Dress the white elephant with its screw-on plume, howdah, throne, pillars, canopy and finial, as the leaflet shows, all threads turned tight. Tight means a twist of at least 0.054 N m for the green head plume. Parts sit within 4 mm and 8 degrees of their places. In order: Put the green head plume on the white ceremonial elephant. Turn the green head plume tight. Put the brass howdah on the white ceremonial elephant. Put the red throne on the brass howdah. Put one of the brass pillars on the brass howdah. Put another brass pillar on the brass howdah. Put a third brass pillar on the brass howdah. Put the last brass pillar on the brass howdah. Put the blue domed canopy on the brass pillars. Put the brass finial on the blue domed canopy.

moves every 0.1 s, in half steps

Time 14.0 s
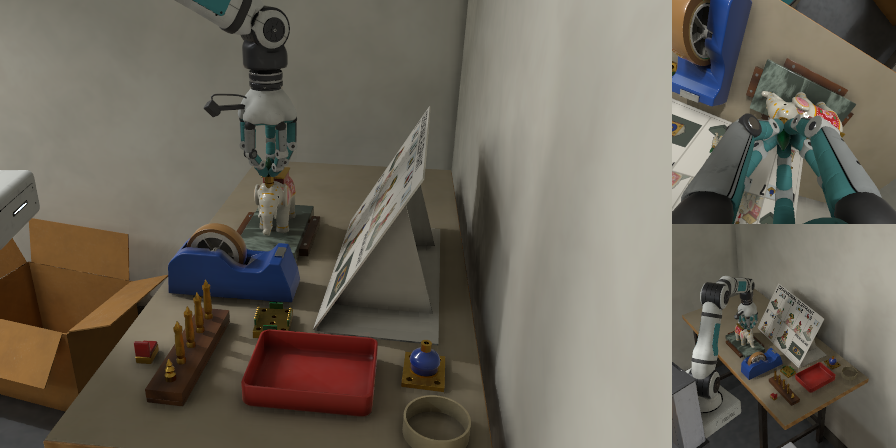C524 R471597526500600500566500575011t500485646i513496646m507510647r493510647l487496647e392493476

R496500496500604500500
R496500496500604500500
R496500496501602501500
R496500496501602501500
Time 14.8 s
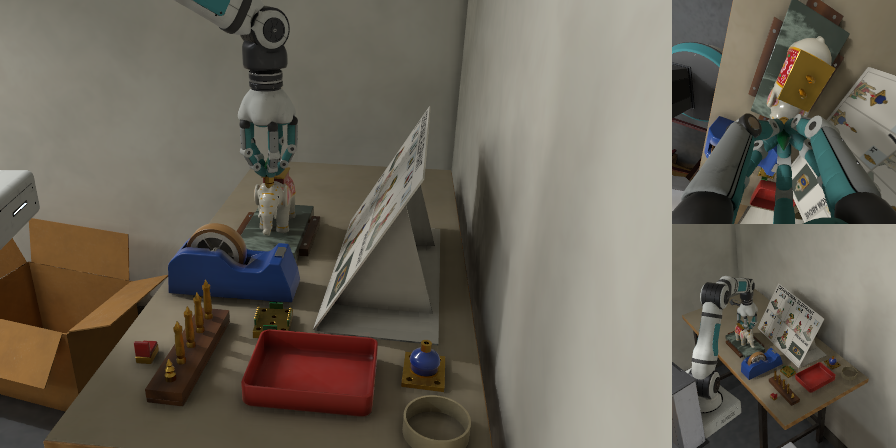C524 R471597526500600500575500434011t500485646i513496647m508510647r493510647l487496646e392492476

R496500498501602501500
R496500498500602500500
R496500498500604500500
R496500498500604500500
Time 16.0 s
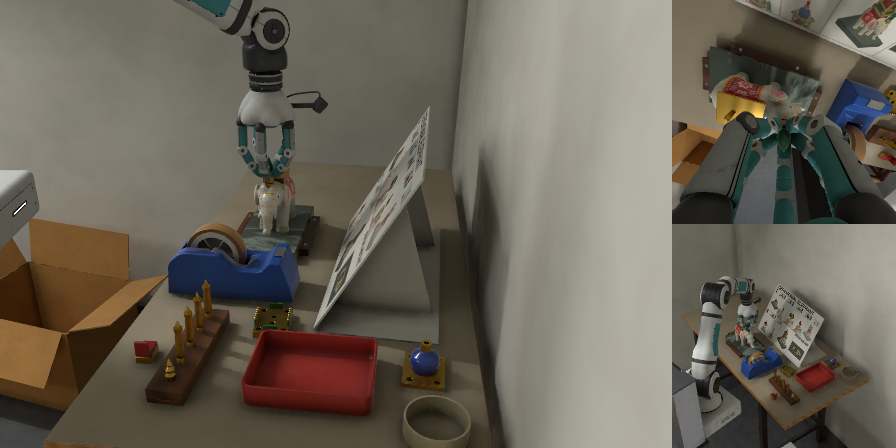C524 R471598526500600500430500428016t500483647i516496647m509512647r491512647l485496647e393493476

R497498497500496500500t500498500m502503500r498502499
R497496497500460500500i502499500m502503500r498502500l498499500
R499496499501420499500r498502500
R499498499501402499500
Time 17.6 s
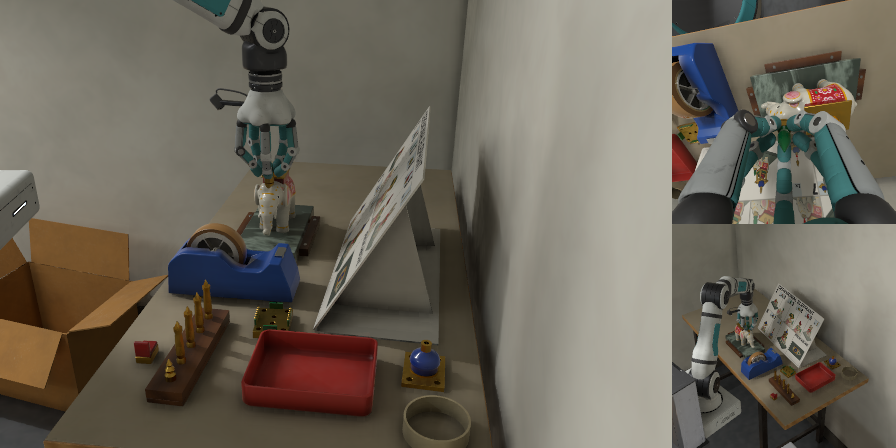C524 R471598526500600500590500543023t500481647i518494647m511516647r489516647l482494646e392493476

R497498497500398500500
R499498499500396500500
R499498499500396500500
R499498499500398500500
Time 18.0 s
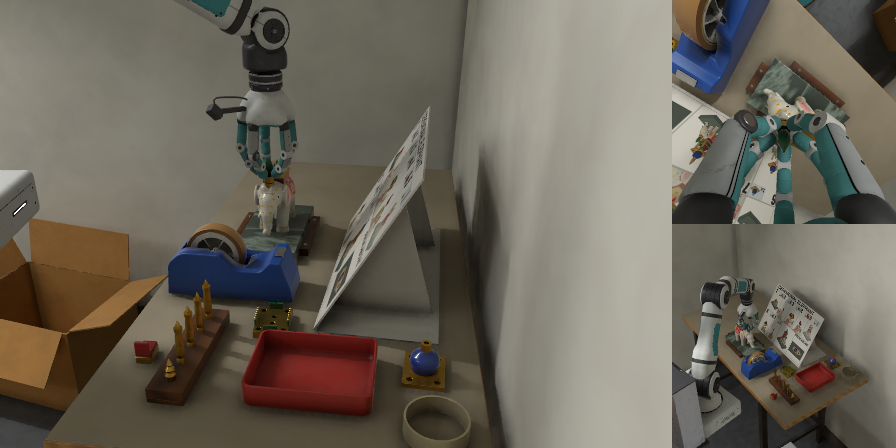C524 R471598526500600500532500595023t500481647i518494647m511516647r489516647l482494646e392493476

R497496497500398500500
R497496497500398500500
R497498497500398500500
R499498499500398500500
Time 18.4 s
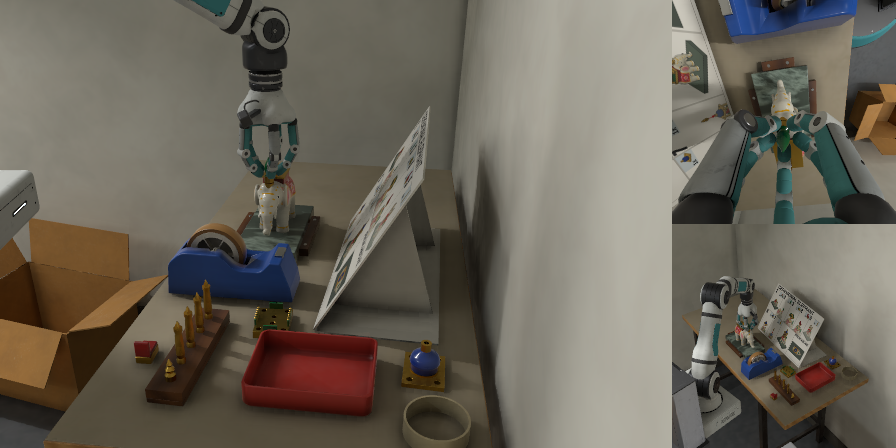C524 R470598526500600500456500590023t500481647i518494647m511516647r489516647l482494646e392493476

R499498499500396500500
R499498499501396499500
R497498497501398499500
R497498497500398500500
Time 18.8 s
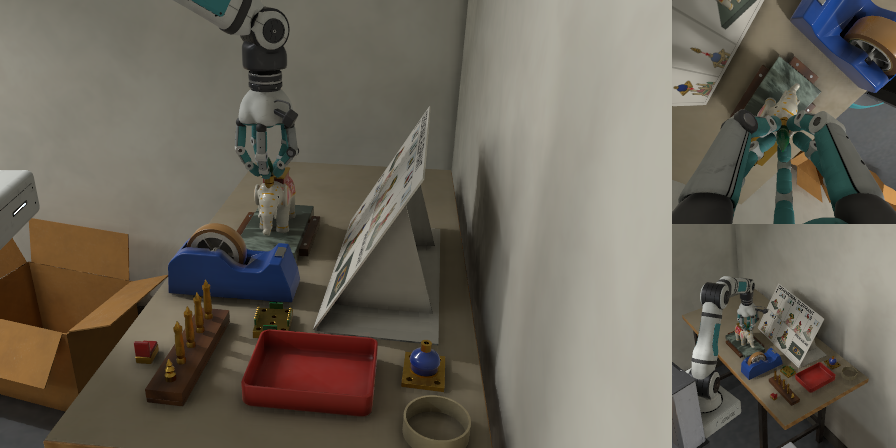C524 R470598526500600500405500531023t500481647i518494647m511516647r489516647l482494646e392493476

R499498499500398500500t500504500i496501500m497497500r502497500l503501500
R499498499500398500500t500505500i495501500m497496500r503496500l504501500
R497496497501420499500t500505500m497495500r503496500l505501500
R497496497501462499500t500501500i495502500m497495500r503495500l505501500
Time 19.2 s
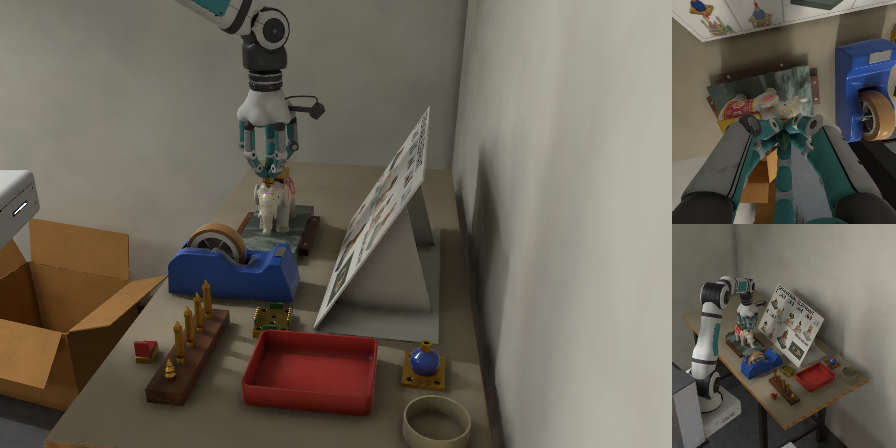C524 R471598526500600500406500467014t500484647i515495647m509512647r491512647l485495647e392493476

Ri499500500m497495500r503495500l501500500
R499498499t500503499i498501499m498498499r501498499l503501499
Rt500507496i493502495m496494495r504495495l508503495
Rt500511494i487504492m493490492r507491492l513505492
R499498499500508500500t500512494i486504491m491488491r509488491l515506491
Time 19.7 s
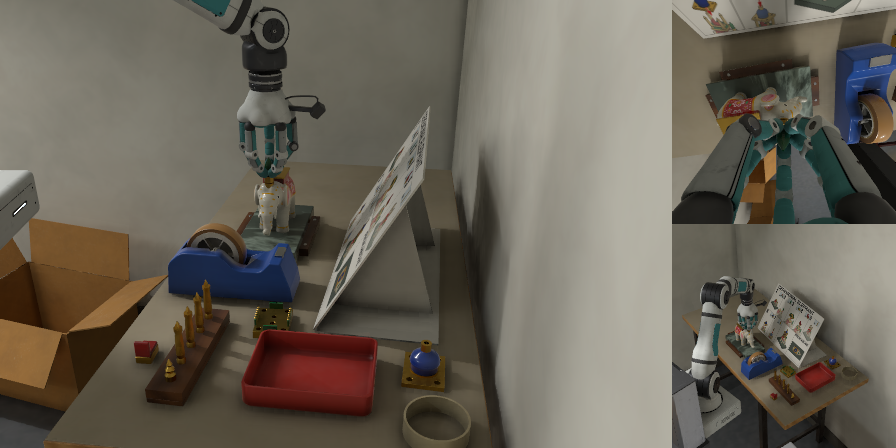C524 R471598526500600500406500466011t500485647i513496646m508510647r492511646l486495647e392493476

R499496499500544500500t500509496i488503494m493490493r507490493l512504493
R497496497500582500500t500507497i491502495m494492494r505492495l510503495
R497496497500600500500t500507496i490503495m493491494r506491494l511503494
R497496497500604500500t500509495i488504493m492489492r507489493l513504493
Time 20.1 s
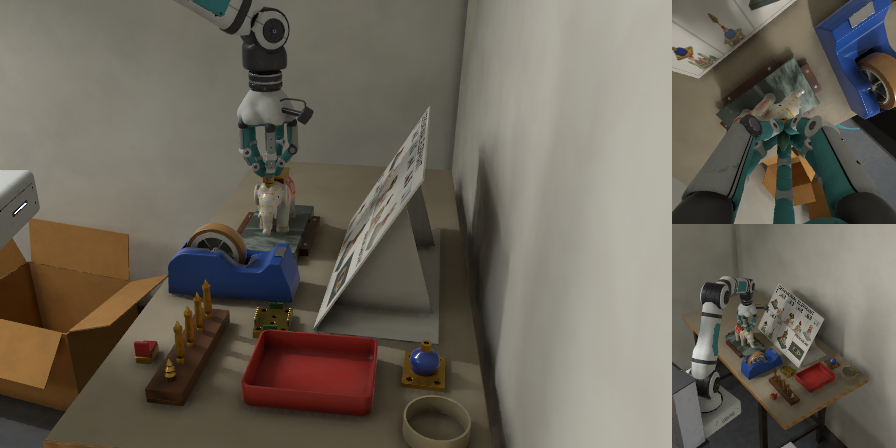C524 R471598526500600500402500518011t500486647i513496646m508510647r492511646l486495647e392493476

R499496499500604500500t500510494i487504492m491488491r508488492l514505491
R497496497500602500500
R497496497500602500500
R497496497500602500500l514504492
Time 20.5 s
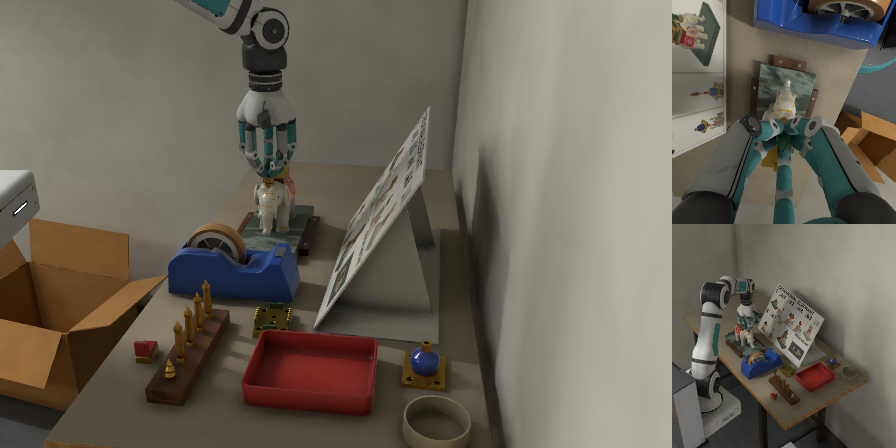C524 R471598526500600500444500583011t500486646i513496646m507510647r492511646l486496646e392492476

R497496497500604500500
R497496497500604500500
R497496497500602500500
R497496497500602500500
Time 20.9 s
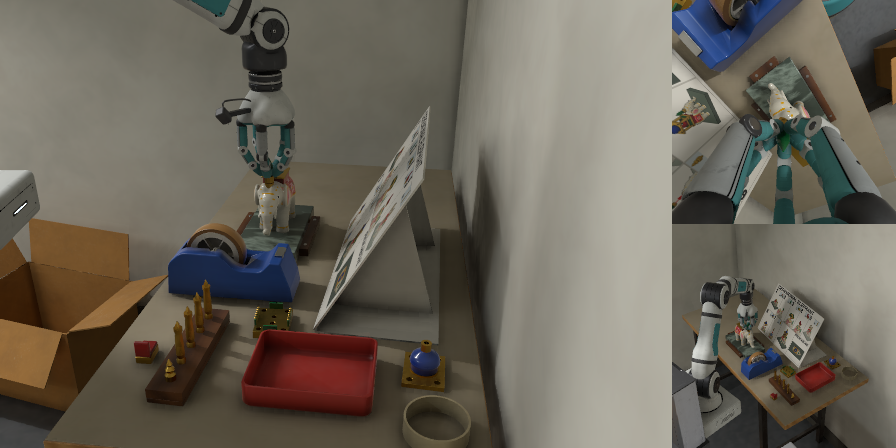C524 R471598526500600500520500598011t500486646i513496646m507511647r492511646l486496647e392492476

R497496497500604500500
R497496497500604500500
R496496496501602501500
R496496496501602501500
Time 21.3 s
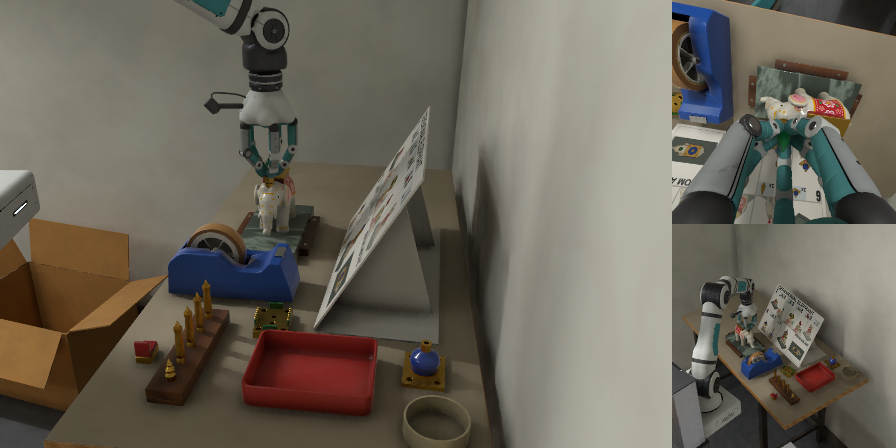C524 R471598526500600500584500554011t500486646i513496646m507511647r492511647l487496646e392493476

R496496496500602500500
R496496496500604500500
R496496496500604500500
R496496496500602500500
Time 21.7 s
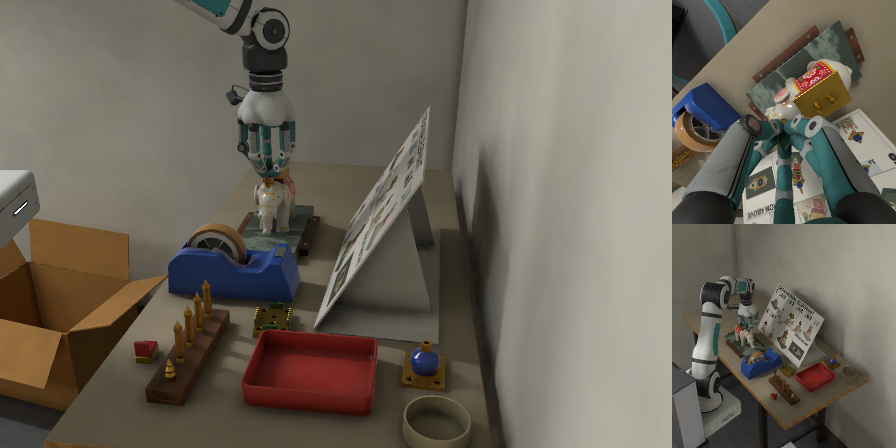C524 R471598526500600500598500478011t500486646i513496646m508511647r493511646l487496646e392493476

R496496496500602500500
R496496496501604501500
R496496498501604501500
R496496498500602500500
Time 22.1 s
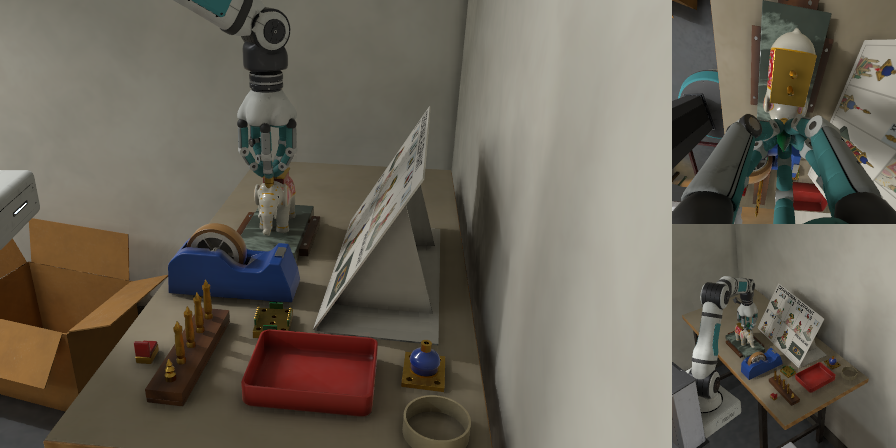C524 R471598526500600500553500415011t500486646i513496646m508510647r493511646l487496646e392493476

R496496498500602500500
R496496498500602500500
R496496498500604500500t500508496i488503494m491489492r506488493l512504493
R496496498500604500500t500504498i494501497m496495497r503495497l506502497
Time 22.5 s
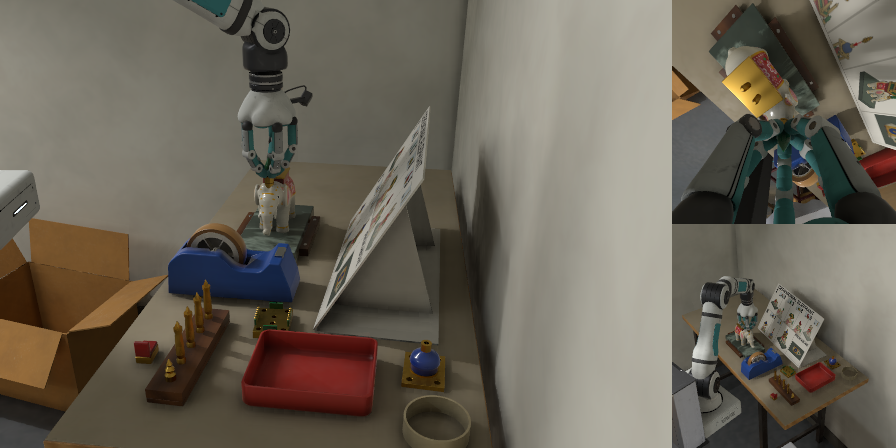C524 R471598526500600500476500403011t500486646i513496646m508510647r493511646l487496646e392493476

R496496498500602500500t500500499i500501500m500501500r500501500l500501500
R497496497500574500500t500500499i501500500l499500500
R497498497500532500500t500500499m500501500r499501500
R499498499500508500500t500500499i500500499l499500499
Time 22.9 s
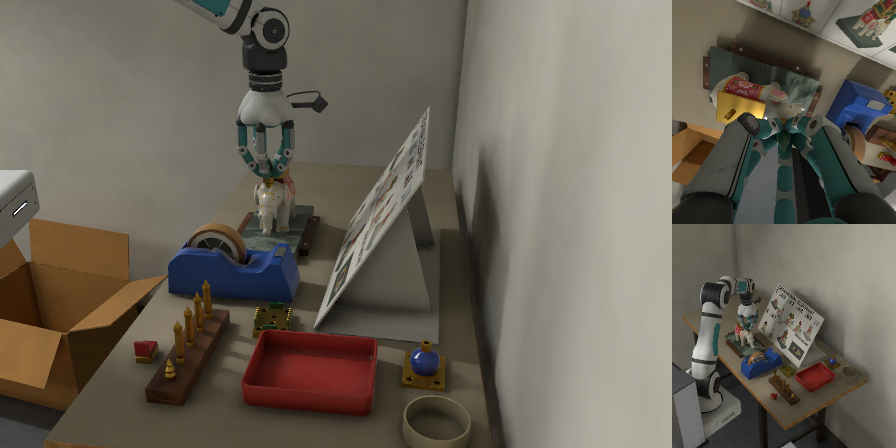C524 R471598526500600500430500429015t500484646i515495647m509512647r492513647l485495647e392493476

Rt500499499i501500499m501502499r498501499l498499499
Rt500497500i503499499m502503499r498502499l497499499
R497498497500492500500r498502500l498499500
R497498497500456500500
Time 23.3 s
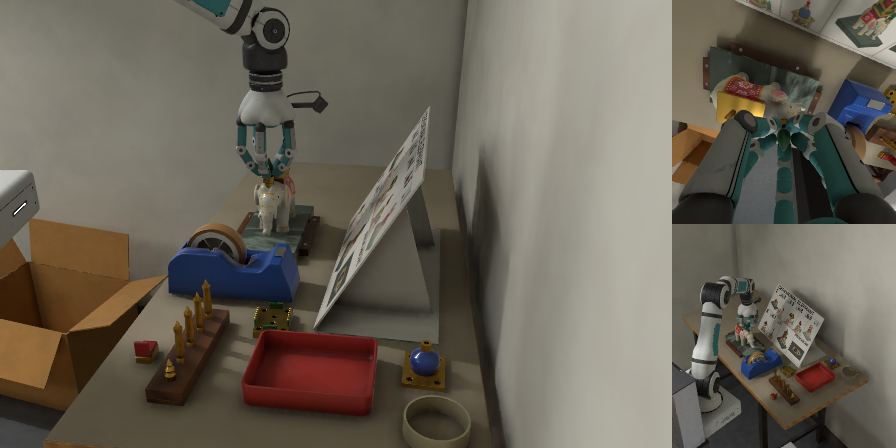C524 R471598526500600500431500427020t500481646i517495646m510514646r491514646l483495646e392493476

R499498499501416499500i501500501r499501501
R499498499501400499500
R497496497500398500500r499501500l499500500
R497496497500398500500
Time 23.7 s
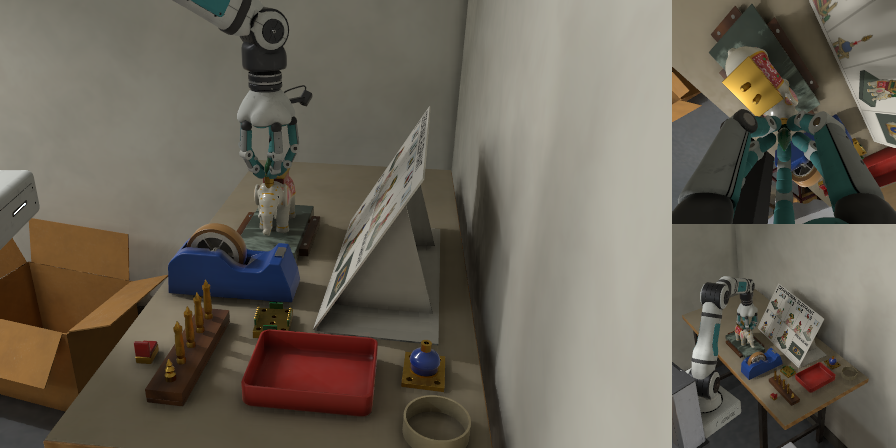C524 R471598526500600500495500400021t500481646i518494647m511515646r490515647l483494646e392493476

R499498499500396500500
R499498499500396500500
R499498499500398500500
R499498499500398500500
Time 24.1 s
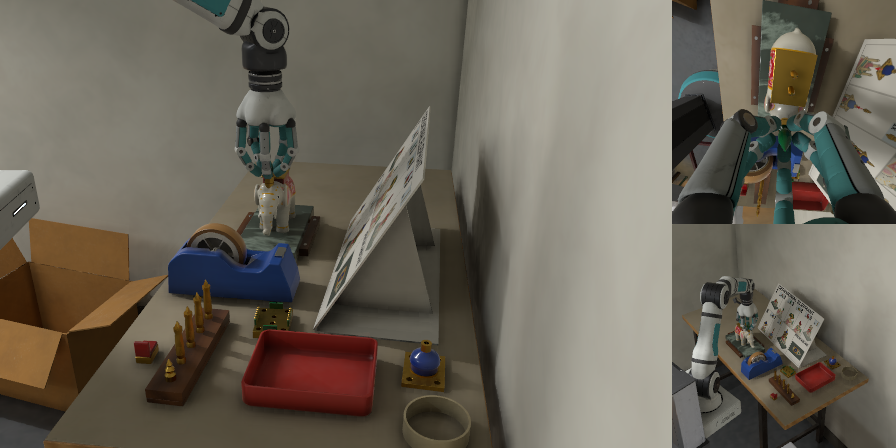C524 R471598526500600500568500426022t500481646i518494647m511515646r489516646l482494646e392493476

R499498499500396500500
R497498497500396500500
R497498497500398500500
R499496499500398500500
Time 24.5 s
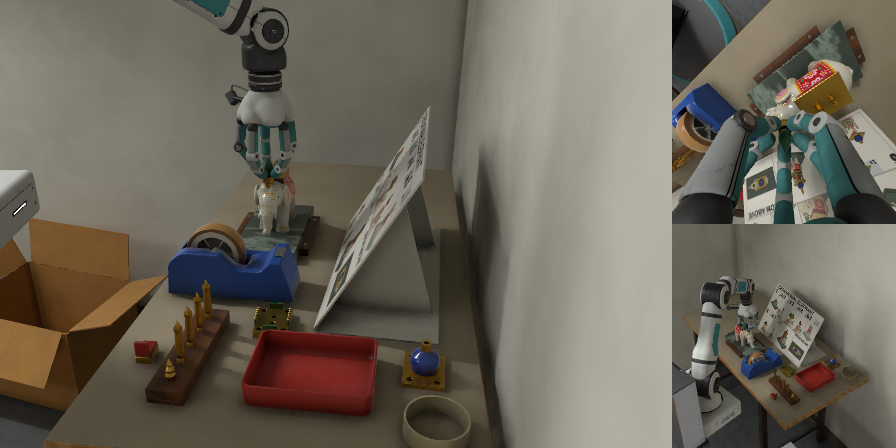C524 R470598526500600500600500497022t500481646i518494647m511515646r489516646l482494646e392493476

R499496499500398500500
R499498499500398500500
R497498497500396500500
R497498497500396500500
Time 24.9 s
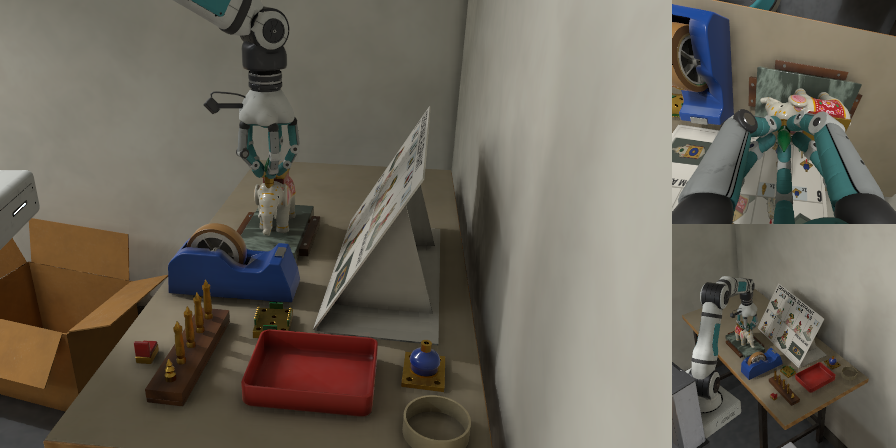C524 R470598526500600500572500569022t500481646i518494647m511515646r489516646l482494646e392493476

R499498499500398500500
R499498499500398500500
R499498499500398500500
R497498497500398500500
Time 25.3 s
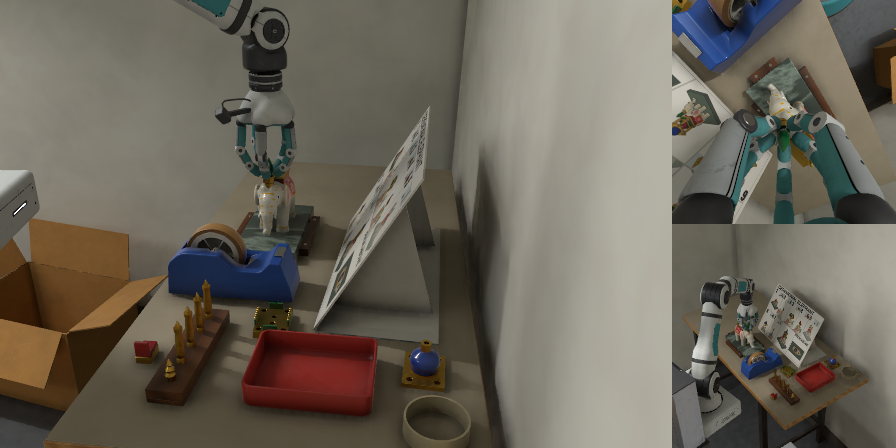C524 R471598526500600500502500600022t500481646i518494647m511515646r489516646l482494646e392493476

R497498497500396500500
R499498499500396500500
R499496499500398500500
R497498497501398499500
